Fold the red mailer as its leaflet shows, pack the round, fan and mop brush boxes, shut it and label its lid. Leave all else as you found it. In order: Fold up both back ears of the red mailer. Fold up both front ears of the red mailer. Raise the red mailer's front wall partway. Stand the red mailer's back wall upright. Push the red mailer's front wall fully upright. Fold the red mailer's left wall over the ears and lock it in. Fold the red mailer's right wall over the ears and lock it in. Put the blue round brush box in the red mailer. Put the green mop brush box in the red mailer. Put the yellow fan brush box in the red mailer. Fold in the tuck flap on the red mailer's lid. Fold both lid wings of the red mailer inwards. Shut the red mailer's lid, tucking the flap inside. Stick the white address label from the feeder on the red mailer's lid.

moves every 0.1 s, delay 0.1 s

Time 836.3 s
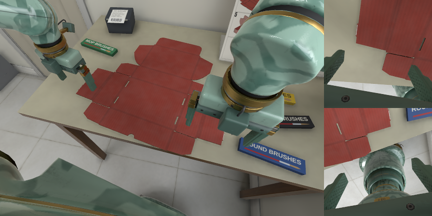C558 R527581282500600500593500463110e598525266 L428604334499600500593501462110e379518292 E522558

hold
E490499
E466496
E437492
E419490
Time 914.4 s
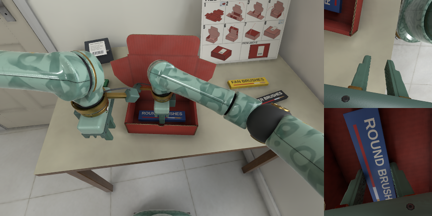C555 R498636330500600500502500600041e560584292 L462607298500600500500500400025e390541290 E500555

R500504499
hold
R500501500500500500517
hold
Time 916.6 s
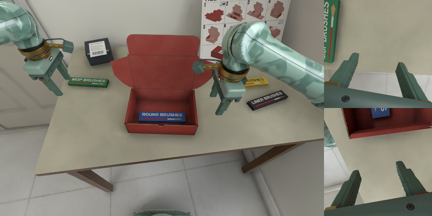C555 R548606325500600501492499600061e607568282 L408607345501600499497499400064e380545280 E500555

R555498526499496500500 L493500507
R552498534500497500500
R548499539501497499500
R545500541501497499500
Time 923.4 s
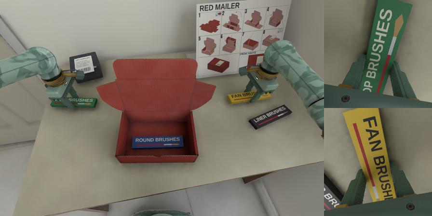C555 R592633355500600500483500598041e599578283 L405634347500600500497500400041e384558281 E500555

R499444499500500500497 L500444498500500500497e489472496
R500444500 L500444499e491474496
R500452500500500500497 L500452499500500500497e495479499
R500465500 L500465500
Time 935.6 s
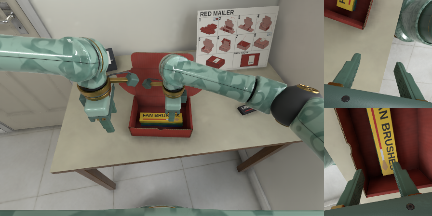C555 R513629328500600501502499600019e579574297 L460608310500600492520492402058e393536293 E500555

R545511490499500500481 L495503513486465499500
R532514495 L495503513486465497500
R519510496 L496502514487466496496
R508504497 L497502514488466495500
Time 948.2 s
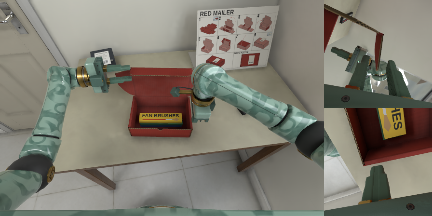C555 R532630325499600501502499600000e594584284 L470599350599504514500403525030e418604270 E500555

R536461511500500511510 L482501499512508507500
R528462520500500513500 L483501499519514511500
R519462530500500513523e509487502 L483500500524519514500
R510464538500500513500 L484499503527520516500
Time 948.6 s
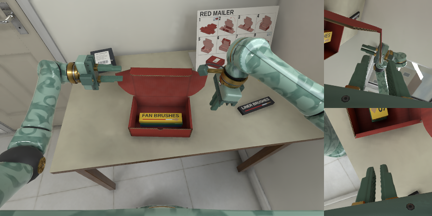C555 R545613333483599501502499600022e603577282 L463599349599514501514401503030e412595279 E500555

R505466543500500513513 L486497506528520516503
R503467544500500513500 L489495508527521516500
R501471543501500512500 L490494510528521516500
R493495533501500509500 L490494511528520516500
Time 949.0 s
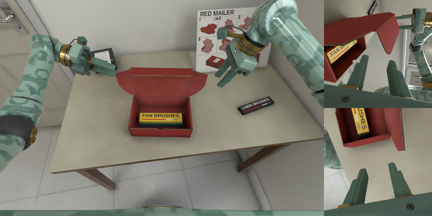C555 R547598350464593501501500600036e598570290 L457598352590539482529414457033e413580291 E500555

R486522522501501505500 L490495511527520516500
R482537511501501502500 L491497513527520517500
R483538503 L492500514528520517500e507481511
R487528499 L495508511528520516500e504495503
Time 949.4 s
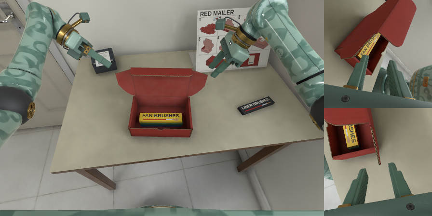C555 R542607359457590501502500600036e589576292 L453596357571567479526447420033e416570298 E500555

R492517499 L498516507528520516500
R496508499 L502520504528520515500
R499503499500500500500 L503519503526519514500
L504518501517513510500
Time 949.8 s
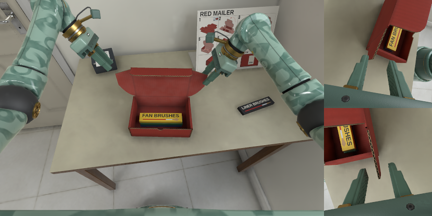C555 R539614359458591501502499600036e587578291 L452603361549587492506488401033e419577295 E500555

L506517500508505505503
L506517500
L507516500
L507515499
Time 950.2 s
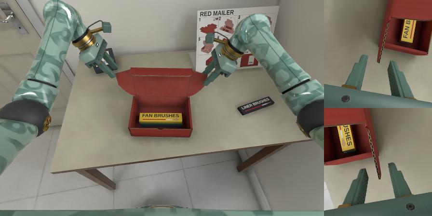C555 R539614359458591501502499600036e587578291 L454611361542591499498500400036e422582293 E500555

L506512499
L504508499
R500500500500500500493 L503505499500500500493
hold
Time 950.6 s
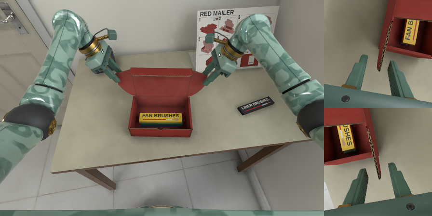C555 R539614359458591501502499600036e587578291 L456615361542591499498499400036e423584292 E500555

hold
R500499499500500500493 L500499500500500500493
hold
R500499499500500500493 L500500500500500500493
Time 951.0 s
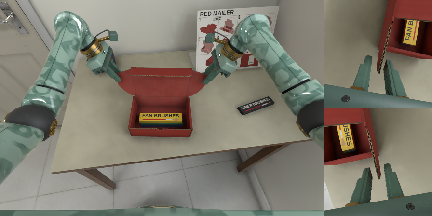C555 R539614359458591501502500600022e587578291 L457616361542591498498499400022e423584292 E500555

hold
R500500500500500500494 L500499499500500500494
L500499499
R500499500500500500497 L500500499500500500497
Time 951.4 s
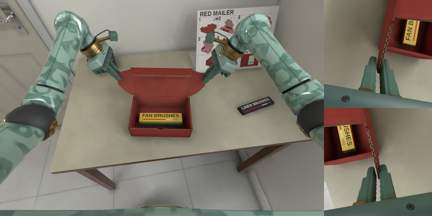C555 R539614359458591501502500600008e587578291 L457616361542591498498499400008e423584292 E500555

R500499499
R500499499500500500497 L500500500500500500497
hold
hold
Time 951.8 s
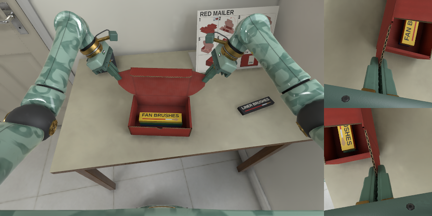C555 R539614359458591501502500600002e587578291 L457616361542591498498499400002e423584293 E500555

hold
hold
R499499498501504500500 L500500498500495500500
R499499495501510500500e506509492 L500500495500490500500
R498500491500518500500 L501500491500482500500
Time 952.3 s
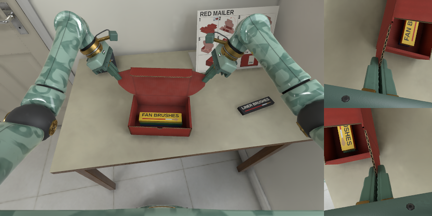C555 R539614358458591503507499600002e589580289 L457616360542591500502499400002e422586291 E500555

R497500488500525500500 L502500488500475500500e493524478
R495500486500529500500 L504500486500470500500e495525476
R494500486500531500500 L506500485499469500500e497522477
R492499487499532500500 L507500486499468499500e500519480
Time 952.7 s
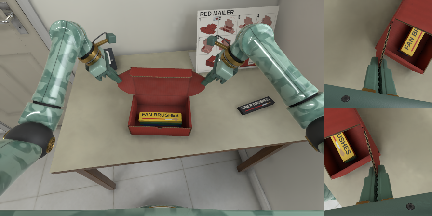C555 R538614354462590519543499590002e595585282 L458616356539591517539500408002e420596281 E500555

R491499488499531500500 L508500487499468499500e504516483
R490500489500531500500 L510500489499469500500e508514486
R489500491500531500500 L512500490499469500500e512511490
R487500492500532500500 L513500491499469499500e517510492
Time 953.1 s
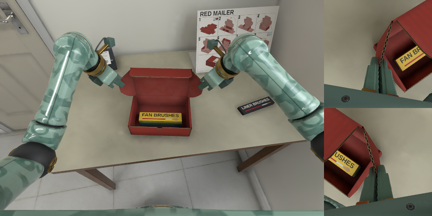C555 R534614349474590534579500561002e595588280 L461616351527591532577500436002e422602275 E500555

R487500493501531500500 L513501492499469499500e521510493
R486501493503530501500 L513502491502470499500e523511490
R486503492506528501500 L513503490505471498500
R488504491509525501500 L512505489508475497500
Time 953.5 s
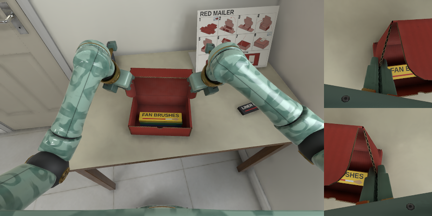C555 R528614345492589545598499519002e587592281 L466616347510589544597501477002e431607270 E500555

R489506489512522502500 L511507489510478496500
R492509488515517502500 L508509488513483496500
R494511487517512502500 L505511487515488496500
R496512487518506501500 L502513486517494497500e470507474
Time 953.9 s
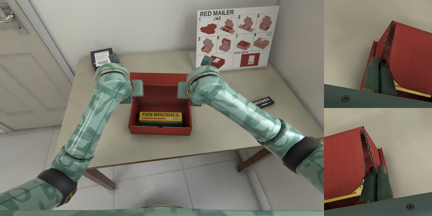C555 R524617341505578562599502489002e583599275 L470619343497579561600498507002e431612259 E500555

R498514487519502500500 L501515486518498498500e463503475
R500515488520500500500 L500516487519500499500
R500516488519500500500 L500517488519500499500
R500516490519500500500 L500517490518500499500
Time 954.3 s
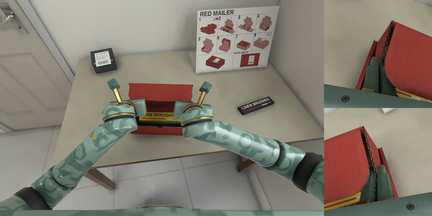C555 R524624336507558581599506487002e588602267 L471625337496558581599494509002e417613249 E500555

R500517491519500500500 L499518491518500500500
R500517493519500500500e503504490 L499518493518500500500e487498486
R500516494518500500500e500504493 L499517494517500500500e492499490
R500512496513499500500 L500513496513500500500
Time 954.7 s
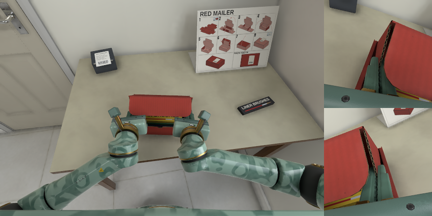C555 R524631333508533594599508489002e589604262 L471632334497534594599491507002e412613243 E500555

R500507497509499500500 L500509498508500500500
R500502499 L500504499
hold
hold
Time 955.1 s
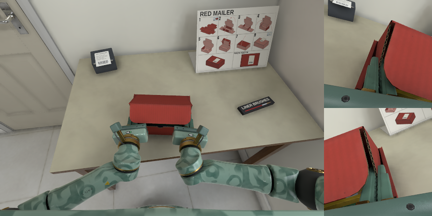C555 R524634332508522597599509490002e588605261 L471635333497523597599490505002e412613241 E500555

hold
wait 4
L500501500500500500514
hold
R500499499
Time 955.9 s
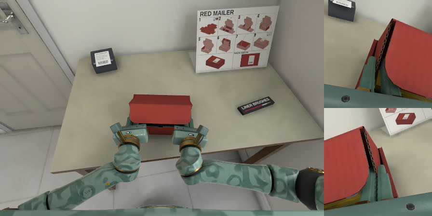C555 R524634332507522597599509491002e588605261 L471636332497523597599490505016e412613241 E500555

hold
L500498498
L500496492
L498494486
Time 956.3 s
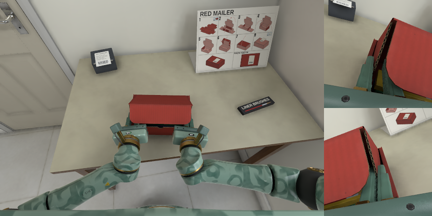C555 R524634331507523597599509491002e589605261 L471635331497523597599490505016e412613240 E500555

L494493482
L488493484499501501500
L481493490498503502500
L478495496494510507500e460479506
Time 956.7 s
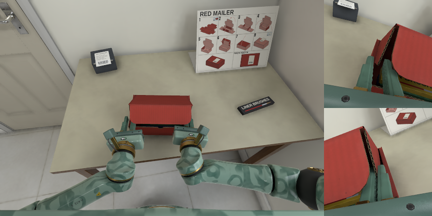C555 R524634332507523597599509491002e589605261 L466632325499525597600492503016e405611235 E500555

L479497499489520513500e445465519
L480497502485526518500e441453528
L482497505483528519500e448445533
L485495508483528519500e459442537
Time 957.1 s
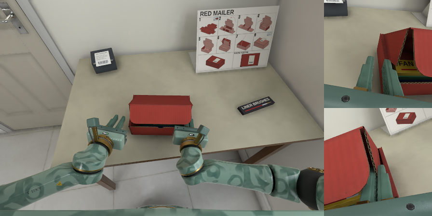C555 R524634331507523597599509491002e589605261 L457631326521546586595512470016e382593246 E500555

L488494512483528520500e471444539
L490494515482528520495e483449540
L492492517482528519500
L493492518483528519497
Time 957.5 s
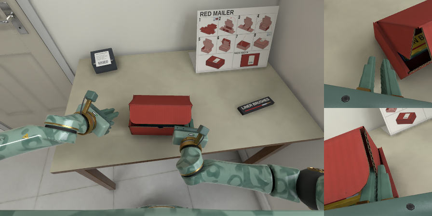C555 R524634332507523597599509491002e589605261 L452629332534573559570523432011e374572262 E500555

L494492519483528519500
L498493519482528519497
L503494518482528519500
L508497517482529519500
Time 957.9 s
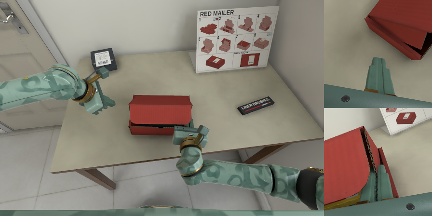C555 R524634331507523597599509491002e589605261 L451626340528593525530516406000e382561280 E500555

L512500515483528519500
L516501514487522515500
L518502515493512509500
L519506514497504504500
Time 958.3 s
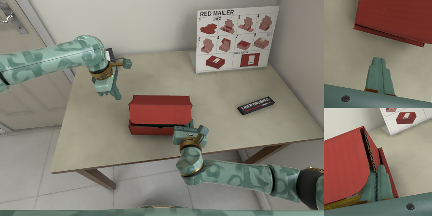C555 R524634331507523597599509491002e588605261 L457627347512599500498500400000e401558296 E500555

L521510510
L520514506
L517518502
L512520500
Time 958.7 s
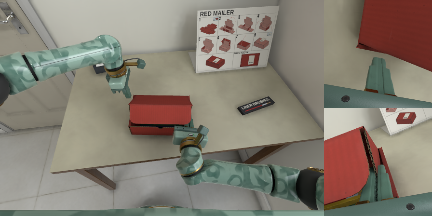C555 R524634331507523597599509491002e589605261 L465632350510599498497499400000e411561300 E500555

L506519499
L503515499
L501511499
L501508500
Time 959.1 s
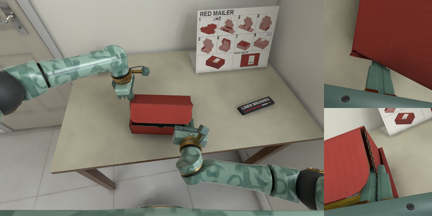C555 R524634332508523597599509490002e588605261 L466639350510600499497499400000e414565299 E500555

L501508500
L501507499
L501506498500500499500
hold
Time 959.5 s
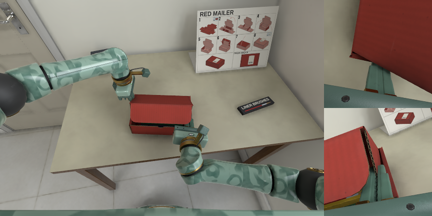C555 R524634332508523597599509490002e588605261 L467640351511599499497500400000e414566299 E500555

hold
R498499500501499501514
hold
hold
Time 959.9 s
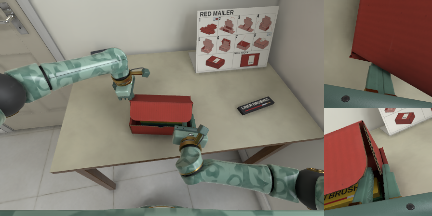C555 R524634332508523597599510490016e588605261 L467640351511599499497500400000e414566299 E500555

hold
R500499497
R499497490
R503495484
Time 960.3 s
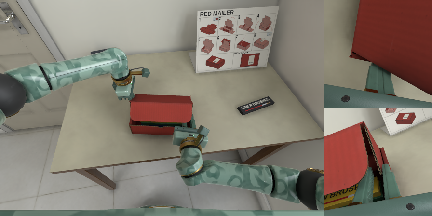C555 R524633330507522597599510490016e589606260 L467640351511599499497500400000e414566299 E500555

R510492480
R519492483499498499500
R526493490497495497500e534482498
R529495498491488493500e545466508
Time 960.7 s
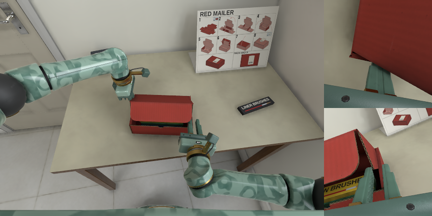C555 R531630323504524597600508494016e599602256 L467640351511599499497500400000e414566300 E500555

R528495503484480487500e553449514
R524493507479474483500e551437518
R517490512478472482500e540433520
R512487517477472482500
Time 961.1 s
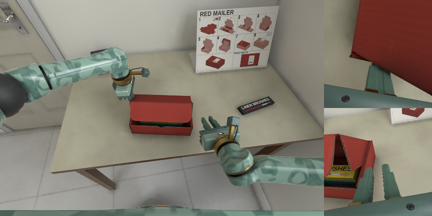C555 R541627325481551584595488528016e618578263 L466640351511599499497500400000e414566299 E500555

R508485519477471482500
R504482518477472483500
R501479516478473483500
R495477511478472483515
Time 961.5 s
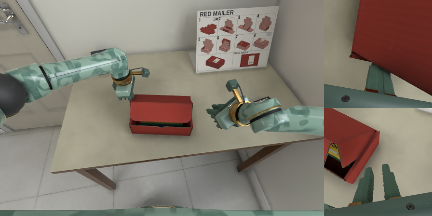C555 R543620332471580552571482568016e622555274 L467641351511599499497500400000e414566299 E500555

R488476504478472483500
R483475498477472482527
R479477494477471482500
R476480494477471483514
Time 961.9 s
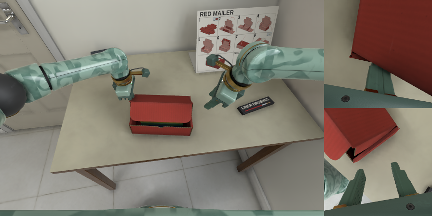C555 R537611332480597513534495594045e609540290 L467641351511599499497500400000e414566299 E500555

R474486494478472483500
R471492496483478486514
R467498498491489492500
R467501500498497498510
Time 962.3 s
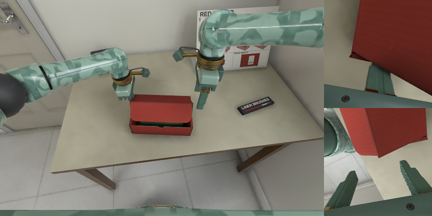C555 R525607330499599485505515599073e586535303 L467641351511599499497500400000e414566299 E500555

R468502501500500500500 L501506498
R467502502
R466502501
R466502501
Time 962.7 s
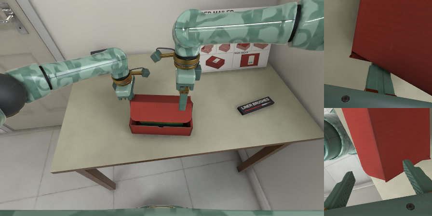C555 R511608330500599485505515599083e573536306 L467641351511599499497500400000e414566299 E500555

R467502501
R470507501
R474514501
R482520501
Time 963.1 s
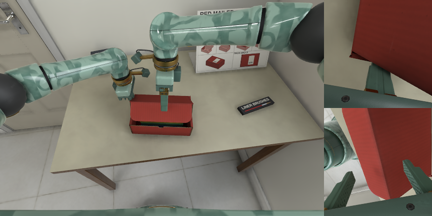C555 R498611330500599485505515599083e561539308 L467641351511599499497500400000e414566299 E500555

R492521501
R499519501501500500497
R501515501502500500497e499505500
R500511500505500500497
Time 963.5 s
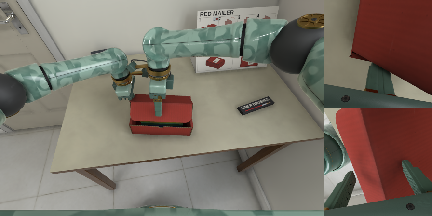C555 R496619330500599486505514599080e558544308 L467640351511599499497500400000e414566299 E500555

R500507501509500500500
R501506502513500500494
R501507503517500500500
R501507504519500499490
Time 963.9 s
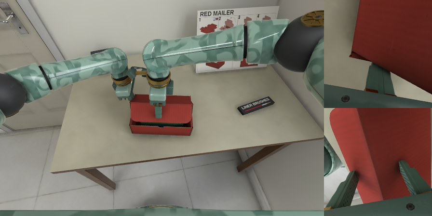C555 R496622331500600505505495600071e560542308 L467640351511599499497500400000e414566299 E500555

R500505506519500499491
R500504507520500499491
R500504507520500499500
R501507504520500499494
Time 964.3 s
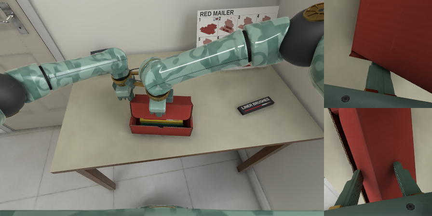C555 R495624334501594533505467594052e559539308 L467640351511599499497500400000e414566299 E500555

R501512500519500498500
R501516496517500499500
R500516495515500499500
R500515495510500499500
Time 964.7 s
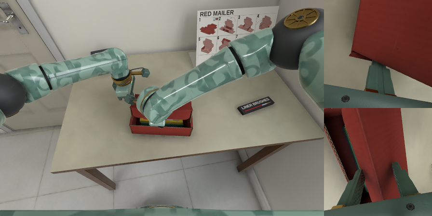C555 R495629332502582557504443582048e554543308 L467640351511599499497500400000e414566299 E500555

R500514495
R500510496
R500506498498500500500
hold
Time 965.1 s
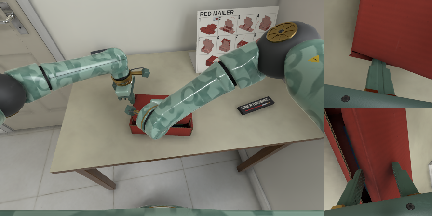C555 R495633331503580559504441580048e552546307 L467640351511599499497500400000e414566299 E500555

hold
R501502499492500500500
R501502497485500500507
R501503494481500501500
